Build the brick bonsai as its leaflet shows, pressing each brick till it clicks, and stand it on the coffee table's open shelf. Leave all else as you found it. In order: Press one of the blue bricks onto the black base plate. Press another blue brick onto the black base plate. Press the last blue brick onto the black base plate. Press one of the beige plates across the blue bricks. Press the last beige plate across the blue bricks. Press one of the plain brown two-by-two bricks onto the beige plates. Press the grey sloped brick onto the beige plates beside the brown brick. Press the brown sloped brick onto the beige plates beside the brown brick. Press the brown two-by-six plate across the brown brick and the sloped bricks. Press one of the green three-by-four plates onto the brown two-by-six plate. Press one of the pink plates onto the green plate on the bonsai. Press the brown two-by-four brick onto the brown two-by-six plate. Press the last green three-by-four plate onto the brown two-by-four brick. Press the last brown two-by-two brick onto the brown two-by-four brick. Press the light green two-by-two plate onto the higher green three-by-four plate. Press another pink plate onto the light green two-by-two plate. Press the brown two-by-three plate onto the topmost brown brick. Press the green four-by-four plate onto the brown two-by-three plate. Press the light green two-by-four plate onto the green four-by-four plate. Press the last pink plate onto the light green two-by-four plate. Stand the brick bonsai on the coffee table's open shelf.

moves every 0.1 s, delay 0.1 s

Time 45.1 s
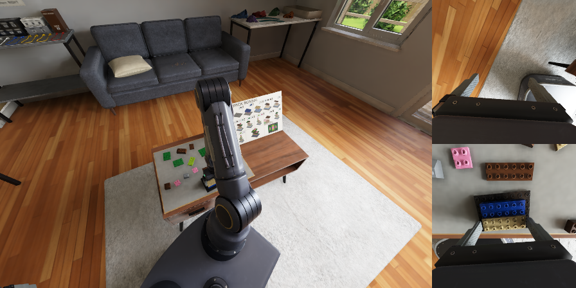C550 R498695343500600500588500547098e498561343 L343665224500600500566500575110e394554201 E451550

R508484531500494500500
R512492547500490500500
R515498556500488500500
R515500556500486500500
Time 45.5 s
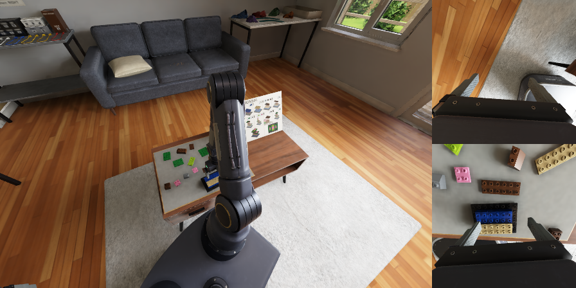C550 R501689356500600500584500554102e509556341 L343665224500600500566500575110e394554201 E451550

R515502556500485500500
R514503556500485500500
R513506553500487500500
R513510549501489500500
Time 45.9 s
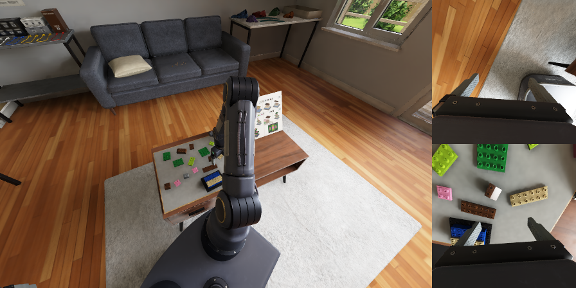C550 R507689379500600499571500571102e519562348 L343665224500600500566500575110e394554201 E451550

R510515536501492500500
R506516523501495500500
R503511510
R500504503
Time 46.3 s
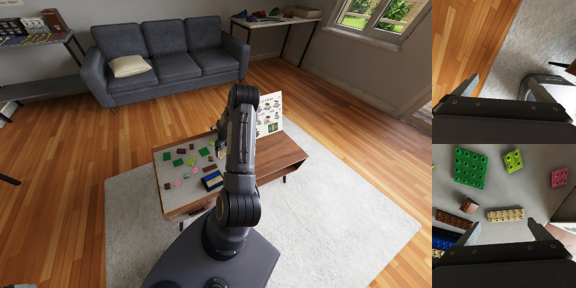C550 R512695395500600499561500579102e523572355 L343665224500600500566500575110e394554200 E451550

R500501500
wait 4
R500500499
hold
R500500500
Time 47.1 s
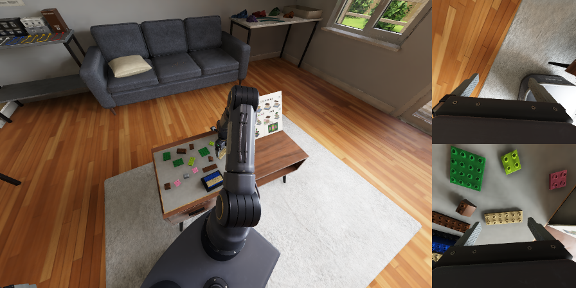C550 R512695396500600500561500579102e523573355 L343665224500600500566500575110e394554200 E451550

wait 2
R499510499
R499518499
R500517500
R500510501
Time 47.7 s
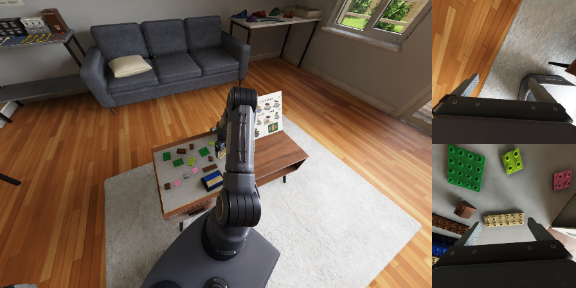C550 R511700396500600500561500579102e522577357 L343665224500600500566500575110e394554200 E451550

R500505500
hold
hold
R501501499500500501460
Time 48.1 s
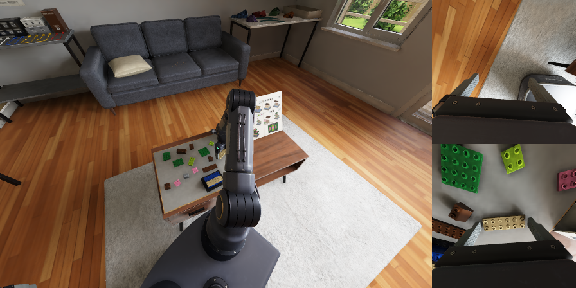C550 R511702396500600500561500579102e522578358 L343665224500600500566500575110e394554200 E451550

R500500500500500501460
R500500500500500500460
hold
R501501499500500500460
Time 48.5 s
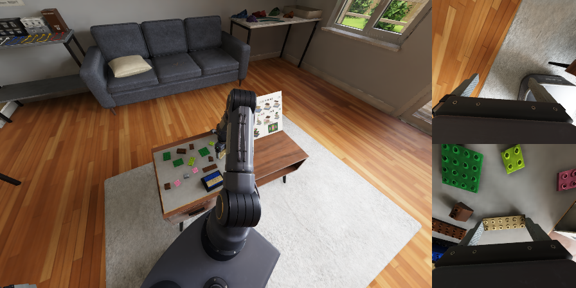C550 R511702396500600500561500579088e522577358 L343665224500600500566500575110e394554200 E451550

R501501499500500500490
R500501500500500500490
R500501500500500500490
hold
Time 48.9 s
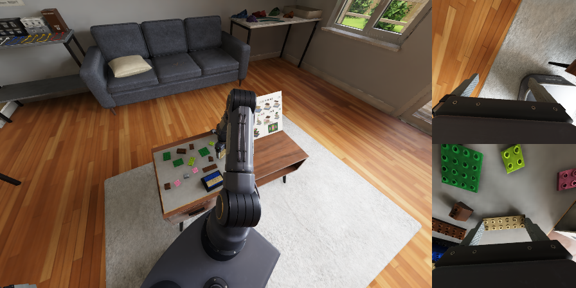C550 R511702396500600500561500579088e522577358 L343665224500600500566500575110e394554200 E451550

hold
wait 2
R499488497500501500500
R498476493500503500500
R492472479500506500500
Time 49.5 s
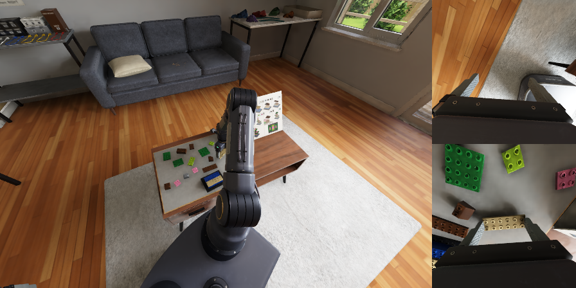C550 R511698396500600500562500579088e522576357 L343665224500600500566500575110e394554200 E451550

R487477464500510500500
R484485455500512500500
R482492451500514500500
R482498450499514500500
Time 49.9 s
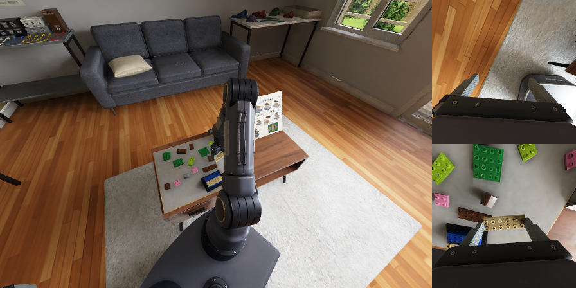C550 R505689380500600500573500568088e519563349 L343665224500600500566500575110e394554201 E451550

R482500449499514500500
R483502453500513500500
R484503457500511500500
R488505466500507500500
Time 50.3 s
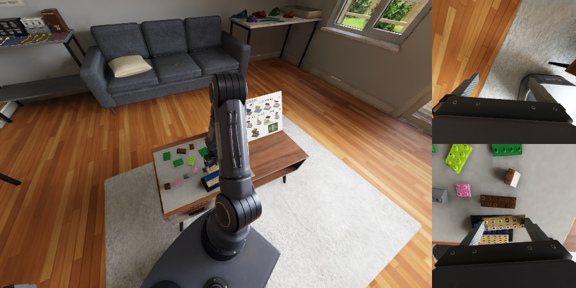C550 R497689359500600500585500552088e509557342 L343665224500600500566500575110e394554201 E451550

R492507476500504500500
R495509487
R498509495499501501500
R500507499
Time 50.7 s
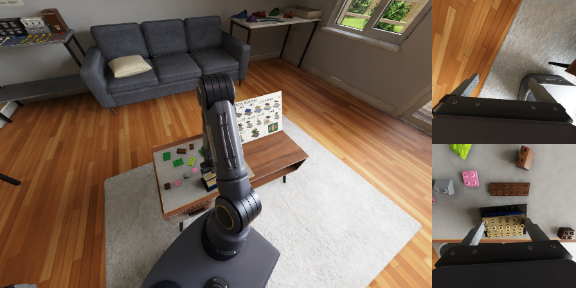C550 R494692350500600500588500547088e500557341 L343665224500600500566500575110e394554201 E451550

R501504501500500500500
hold
hold
hold
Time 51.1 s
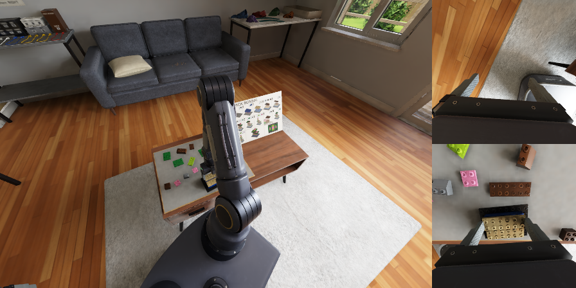C550 R494693351500600500588500547088e500559342 L343665224500600500566500575110e394554201 E451550

R501503499
R501504498
R501504498
R501503499
R501503500
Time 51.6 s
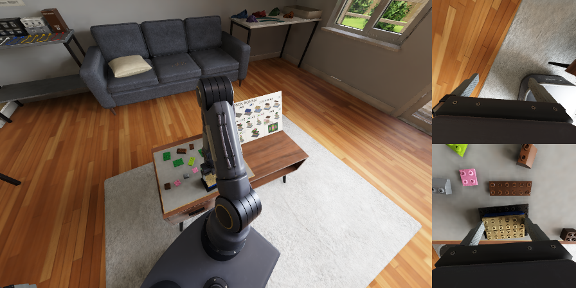C550 R494694350500600500588500547088e499559343 L343665224500600500566500575110e394554201 E451550

R500504500
R500507500
R500510500
R500514500
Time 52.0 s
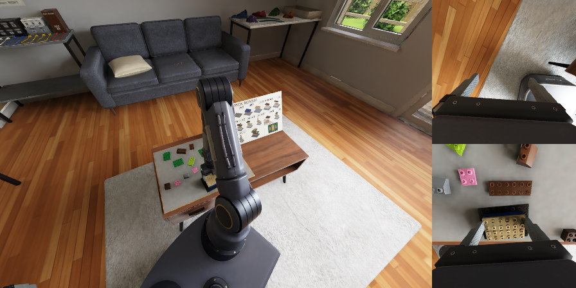C550 R494695350500600500588500547088e499560343 L343665224500600500566500575110e394554201 E451550

R500517500
R500516500
R501502500
hold
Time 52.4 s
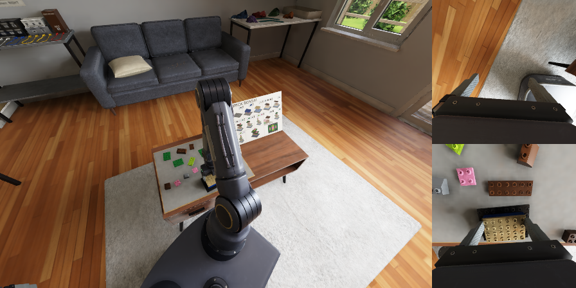C550 R494696350500600500588500547088e498561345 L343666224500600500566500575110e394554201 E451550

L501500500
hold
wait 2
R500501499500500500510
hold
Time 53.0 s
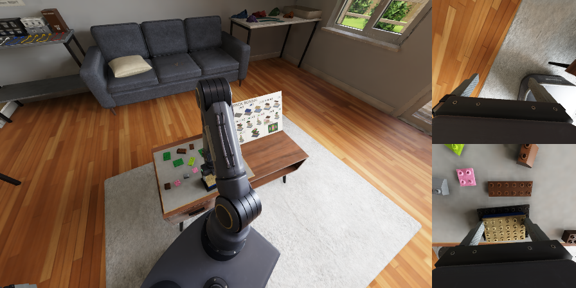C550 R495696350500600500588500547088e499561344 L343665224500600500566500575110e394554201 E451550

hold
hold
hold
hold
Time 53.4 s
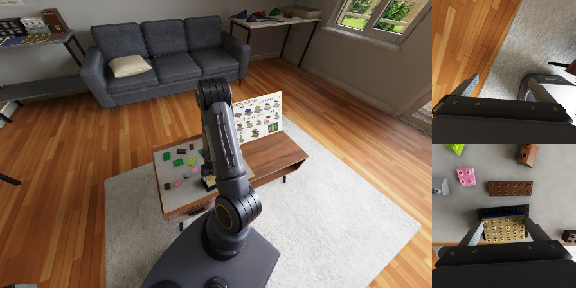C550 R494696350500600500588500547098e498561344 L343665224500600500566500575110e394554201 E451550

R501500500
R504491500
R510482501500500500460
R526484504500501500460
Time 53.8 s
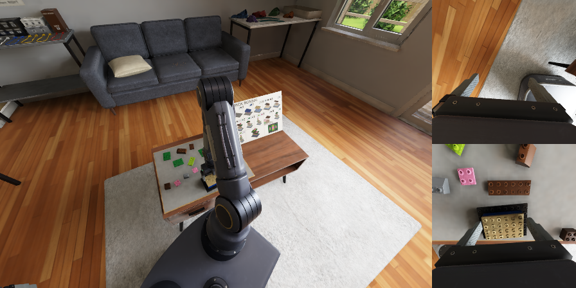C550 R496693350500600500588500547098e500560343 L343665224500600500566500575110e394554201 E451550

R544492506500503500460
R553498507500503500460
R554500507500503500460
R555502507500504500472
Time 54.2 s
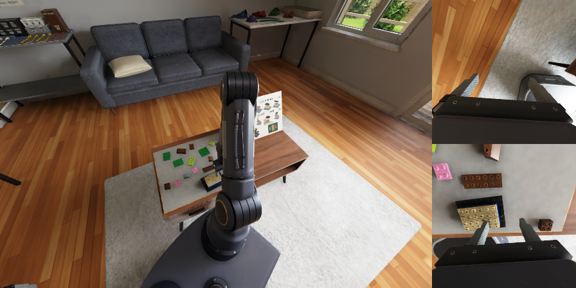C550 R514689353500600500590500544060e516555341 L343665224500600500566500575110e394554201 E451550

R553504507500504500500
R549507507500503500500
R545510506500503500500
R532514504
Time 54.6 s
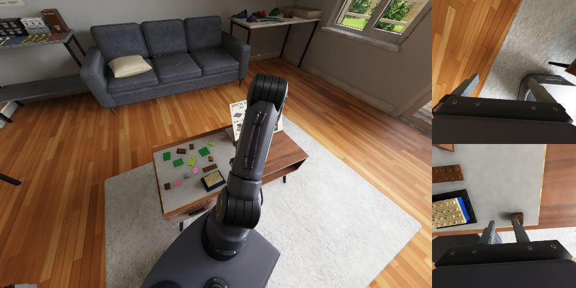C550 R536691356500600500592500539039e535557340 L343665224500600500566500575110e394554201 E451550

R519516502
R508511501
R503505500
hold
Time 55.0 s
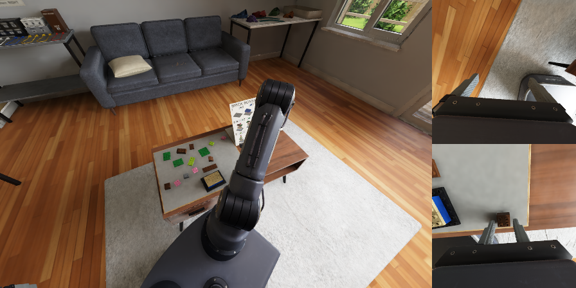C550 R543695357500600500592501538039e542562342 L343665224500600500566500575110e394554201 E451550

hold
R500505499500501500500
R500509498
R500509498500501500500
R500506499
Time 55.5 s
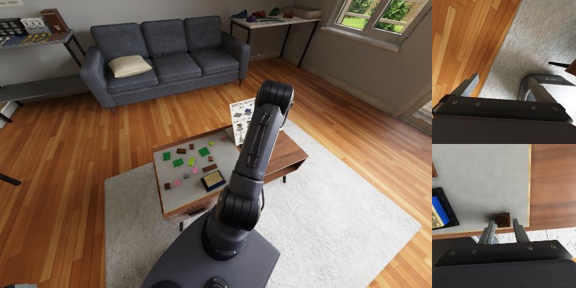C550 R543697356500600500593500537039e542563343 L343665224500600500566500575110e394554201 E451550

R500503500
hold
R500501500500500500461
hold
hold
